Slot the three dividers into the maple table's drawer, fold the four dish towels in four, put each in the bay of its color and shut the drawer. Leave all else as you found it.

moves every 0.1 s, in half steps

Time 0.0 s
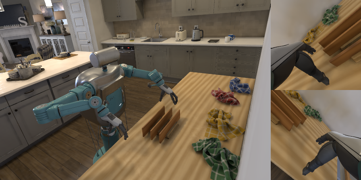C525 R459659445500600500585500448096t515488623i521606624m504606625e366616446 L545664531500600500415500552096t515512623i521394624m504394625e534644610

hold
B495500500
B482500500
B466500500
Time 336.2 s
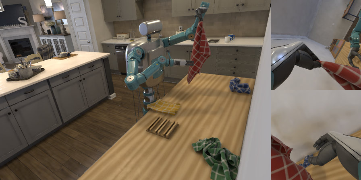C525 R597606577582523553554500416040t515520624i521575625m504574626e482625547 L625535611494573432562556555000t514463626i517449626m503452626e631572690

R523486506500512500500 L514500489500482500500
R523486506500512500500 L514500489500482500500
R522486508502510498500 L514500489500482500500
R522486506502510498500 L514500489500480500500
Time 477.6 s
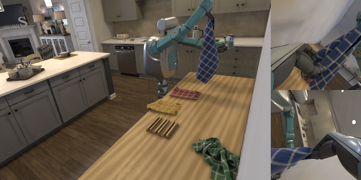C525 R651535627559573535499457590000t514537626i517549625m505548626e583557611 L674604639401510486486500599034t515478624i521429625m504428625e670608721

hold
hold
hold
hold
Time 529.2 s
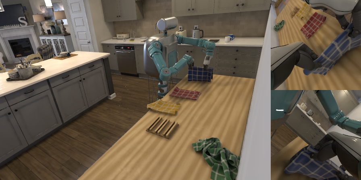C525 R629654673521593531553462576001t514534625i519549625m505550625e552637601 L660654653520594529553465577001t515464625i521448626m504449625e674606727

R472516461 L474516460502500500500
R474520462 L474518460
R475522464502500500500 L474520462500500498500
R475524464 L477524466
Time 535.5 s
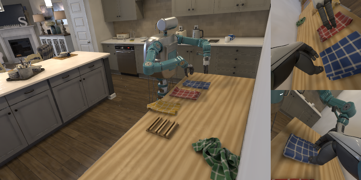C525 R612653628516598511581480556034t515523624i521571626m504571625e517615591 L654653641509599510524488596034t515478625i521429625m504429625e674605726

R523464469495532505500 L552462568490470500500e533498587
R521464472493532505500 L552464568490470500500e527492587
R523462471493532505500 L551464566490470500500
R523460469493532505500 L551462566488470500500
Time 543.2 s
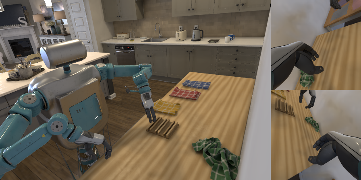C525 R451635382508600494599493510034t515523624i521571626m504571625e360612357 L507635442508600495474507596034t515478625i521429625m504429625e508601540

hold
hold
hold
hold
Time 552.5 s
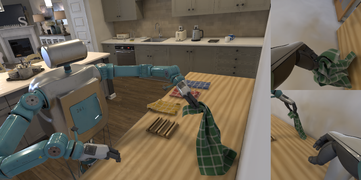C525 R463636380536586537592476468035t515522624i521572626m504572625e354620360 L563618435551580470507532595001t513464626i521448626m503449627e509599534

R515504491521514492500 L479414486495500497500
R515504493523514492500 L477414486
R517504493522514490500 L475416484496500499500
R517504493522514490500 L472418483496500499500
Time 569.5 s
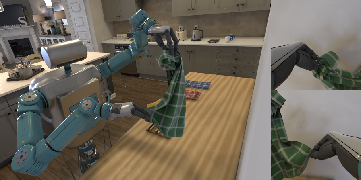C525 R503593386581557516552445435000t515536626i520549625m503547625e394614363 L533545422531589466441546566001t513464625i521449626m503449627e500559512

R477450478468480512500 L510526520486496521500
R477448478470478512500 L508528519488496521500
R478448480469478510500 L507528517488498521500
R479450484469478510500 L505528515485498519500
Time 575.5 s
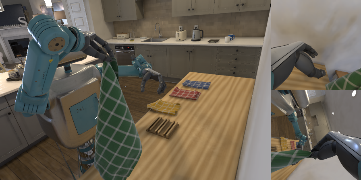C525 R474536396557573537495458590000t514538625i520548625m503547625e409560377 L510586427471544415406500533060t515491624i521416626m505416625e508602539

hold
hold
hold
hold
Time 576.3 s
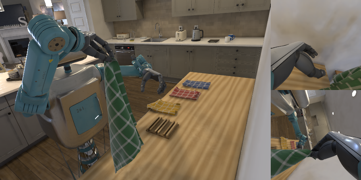C525 R474536396557573537495458590000t514538625i520548625m503547625e409560377 L511586427470543415406500533060t515491624i521416626m505416625e508603539

L512520512493504503500
L517526517489508504500
L522532520487508507500
L523534522487508507500
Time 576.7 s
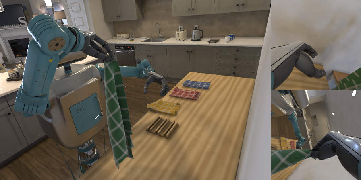C525 R474536396557573537495458590000t514538625i520548625m503547625e409560377 L514591430465536413407500537060t515491624i521416626m505416625e506608546

L522534520487510505500
L522534520485510505500
L522534520487508507500e486506535
L520530519489508506500
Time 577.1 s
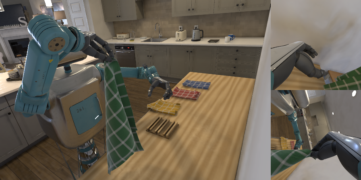C525 R474536396557573537495458590000t514538625i520548625m503547625e409560377 L518598434458525413410500544060t515491624i521416626m505416625e503611554

R500500500 L515522515491506504500
L510514508494504503500
L505506503
L500502500498500500500
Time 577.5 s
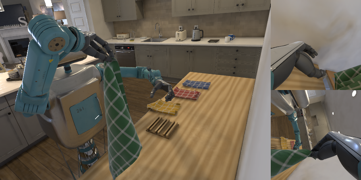C525 R475536396557573537495458590000t514538625i520548625m503547625e409560377 L520601436454520413412500547060t515491624i521416626m505416625e502611557

L500502500
L500500500500500500500
hold
hold
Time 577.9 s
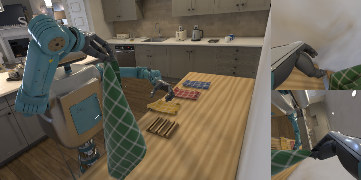C525 R475536396557573537495458590000t514538625i520548625m503547625e409560377 L521601436454520413411500547060t515491624i521416626m505416625e501611557

hold
hold
hold
hold
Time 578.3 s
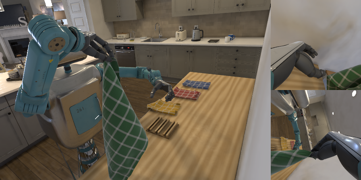C525 R475536396557573537495458590000t514538625i520548625m503547625e409560377 L521601436454520413411500547060t515491624i521416626m505416625e501611557

hold
hold
hold
hold
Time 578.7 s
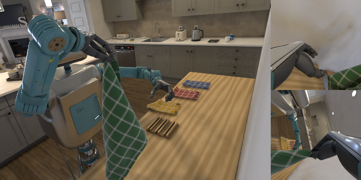C525 R475536396557573537495458590000t514538625i520548625m503547625e409560377 L520601436454520413411500547060t515491624i521416626m505416625e501611557

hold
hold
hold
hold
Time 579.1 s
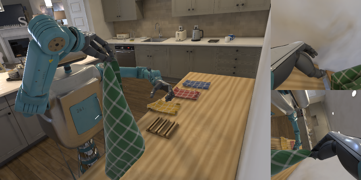C525 R475536396557573537495458590000t514538625i520548625m503547625e409560377 L520601436454520413411500547060t515491624i521416626m505416625e501611557

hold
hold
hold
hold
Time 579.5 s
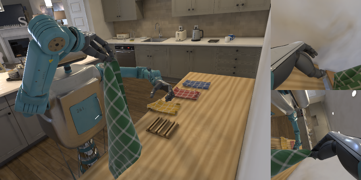C525 R475536396557573537495458590000t514538625i520548625m503547625e409560377 L520601436454520413411500547060t515491624i521416626m505416625e501611557

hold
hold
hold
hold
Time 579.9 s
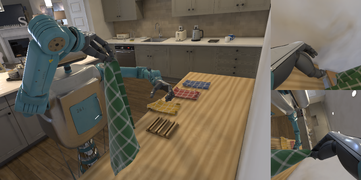C525 R475536396557573537495458590000t514538625i520548625m503547625e409560377 L520601436454520413411500547060t515491624i521416626m505416625e501611557

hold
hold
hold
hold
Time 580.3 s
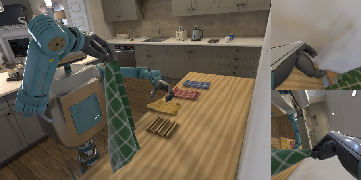C525 R475536396557573537495458590000t514538625i520548625m503547625e409560377 L520601436454520413411500547060t515491624i521416626m505416625e501611557

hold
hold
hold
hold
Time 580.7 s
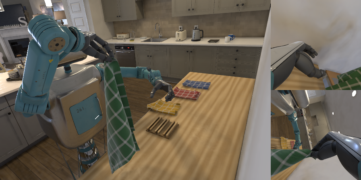C525 R475536396557573537495458590000t514538625i520548625m503547625e409560377 L520601436454520413411500547060t515491624i521416626m505416625e501611557

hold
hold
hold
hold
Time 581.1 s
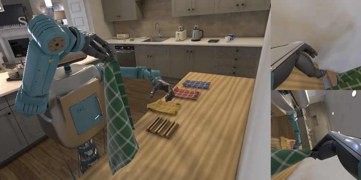C525 R475536396557573537495458590000t514538625i520548625m503547625e409560377 L520601436454520413411500547060t515491624i521416626m505416625e501611557

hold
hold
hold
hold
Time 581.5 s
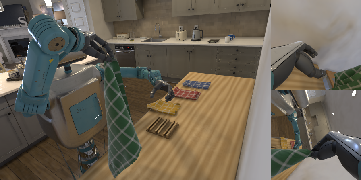C525 R475536396557573537495458590000t514538625i520548625m503547625e409560377 L520601436454520413411500547060t515491624i521416626m505416625e501611557

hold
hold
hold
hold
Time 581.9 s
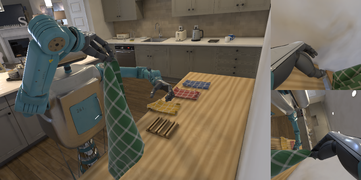C525 R475536396557573537495458590000t514538625i520548625m503547625e409560377 L520601436454520413411500547060t515491624i521416626m505416625e501611557

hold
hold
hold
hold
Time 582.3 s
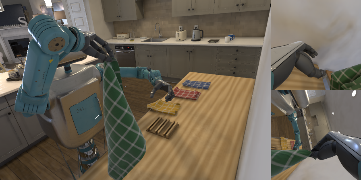C525 R475536396557573537495458590000t514538625i520548625m503547625e409560377 L520601436454520413411500547060t515491624i521416626m505416625e501611557

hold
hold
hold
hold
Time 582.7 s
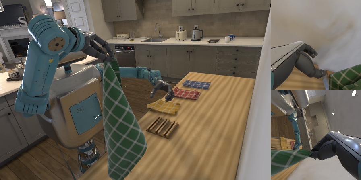C525 R475536396557573537495458590000t514538625i520548625m503547625e409560377 L520601436454520413411500547060t515491624i521416626m505416625e501611557

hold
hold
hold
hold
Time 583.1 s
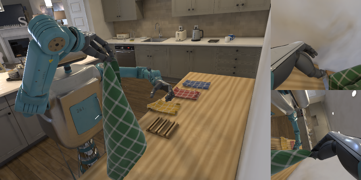C525 R475536396557573537495458590000t514538625i520548625m503547625e409560377 L520601436454520413411500547060t515491624i521416626m505416625e501611557

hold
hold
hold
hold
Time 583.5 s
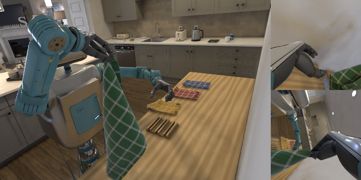C525 R475536396557573537495458590000t514538625i520548625m503547625e409560377 L520601436454520413411500547060t515491624i521416626m505416625e501611557

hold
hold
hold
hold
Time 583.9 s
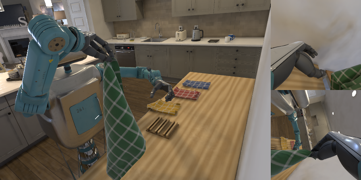C525 R475536396557573537495458590000t514538625i520548625m503547625e409560377 L520601436454520413411500547060t515491624i521416626m505416625e501611557

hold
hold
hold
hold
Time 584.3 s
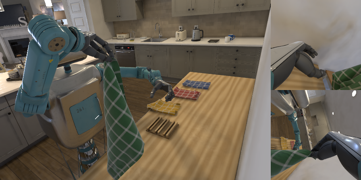C525 R475536396557573537495458590000t514538625i520548625m503547625e409560377 L520601436454520413411500547060t515491624i521416626m505416625e501611557

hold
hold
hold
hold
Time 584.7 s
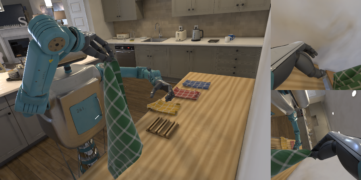C525 R475536396557573537495458590000t514538625i520548625m503547625e409560377 L520601436454520413411500547060t515491624i521416626m505416625e501611557

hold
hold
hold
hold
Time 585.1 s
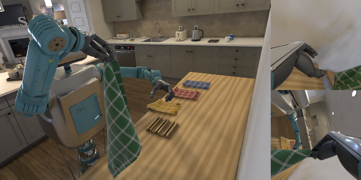C525 R475536396557573537495458590000t514538625i520548625m503547625e409560377 L520601436454520413411500547060t515491624i521416626m505416625e501611557

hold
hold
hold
L499504492500504500500t500498500i500502500m500502500
L494506481500510500500t500492500i500507500m500508501
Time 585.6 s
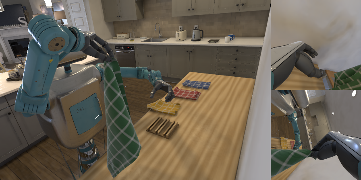C525 R474536396557573537495458590000t514538625i520548625m503547625e409560377 L520602436453520414412500547059t515490624i521416626m505416625e502611556

L491512465498518502500t500488500i500511500m500512500
L488516449496526503500t500489500i500512500m500512500
L485518442496532503500t500499500i500502500m500501500
L481518441496532503500t500493499i500505499m500502500
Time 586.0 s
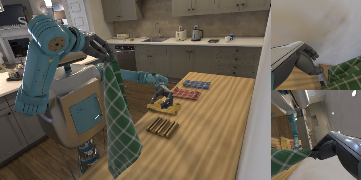C525 R475536396557573537495458590000t514538625i520548625m503547625e409560377 L517605425436517425424499565039t515480624i521427626m505427625e504617544

L477516443496532503500t500498500i500503500m500503500
L475514446496534503500t500497500
L472514448498534502500t500496499i500504499m500502499
L468514451498532502500t501487497i500509498m500504499
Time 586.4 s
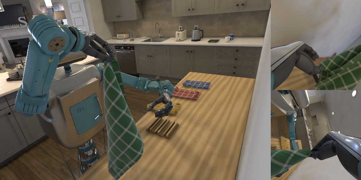C525 R475536396557573537495458590000t514538625i520548625m503547625e409560377 L510608414419514443442499582028t515475624i521432625m505431625e503623525

L465512456496532503500t500499500i500501500m499500500
R500500500 L464510460496532503500t500497500i500502500m500502500
L462508462498532502500t499506502i500495501m500499501
L463508468498528502500
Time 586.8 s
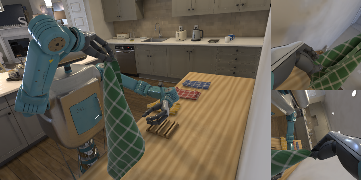C525 R475536396557573537495458590000t514538625i520548625m503547625e409560377 L502610407408511464463500593025t515473624i521433625m504432625e500622508

L471506477498522502500
L481504485500514502500t500502500m500499500
hold
hold
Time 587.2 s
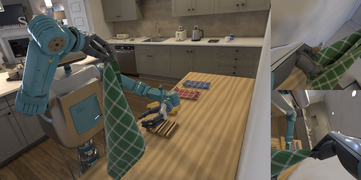C525 R475536396557573537495458590000t514538625i520548625m503547625e409560377 L498611405405510472472500596030t515476624i521431625m504431625e498620500

L500500500500500500500
hold
hold
hold
hold
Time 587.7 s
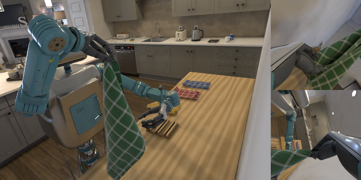C525 R475536396557573537495458590000t514538625i520548625m503547625e409560377 L498611405405510472472500596030t515476624i521431625m504430625e498620500

hold
hold
hold
hold
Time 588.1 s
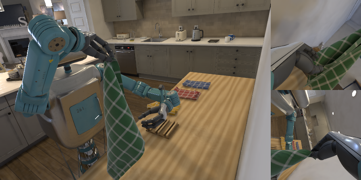C525 R475536396557573537495458590000t514538625i520548625m503547625e409560377 L498611405405510472472500596030t515476624i521431625m504430625e498620500

hold
hold
hold
hold
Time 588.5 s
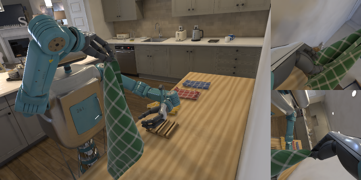C525 R475536396557573537495458590000t514538625i520548625m503547625e409560377 L498611405405510472472500596030t515476624i521431625m504430625e498620500

hold
hold
hold
hold
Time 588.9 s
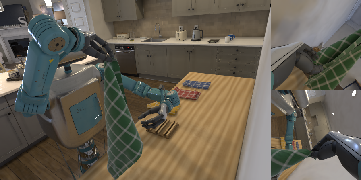C525 R475536396557573537495458590000t514538625i520548625m503547625e409560377 L498611405405510472472500596030t515476624i521431625m504430625e498620500

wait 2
L498502498
L495502497
L488502492
L482502489
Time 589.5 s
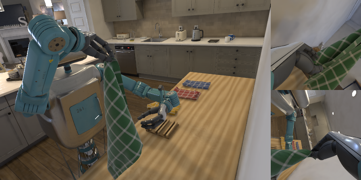C525 R475536396557573537495458590000t514538625i520548625m503547625e409560377 L497611404405510472472500596030t515476624i521431625m504430625e498621500

L478504490
L478504490
L478504490
L476502490e500502502
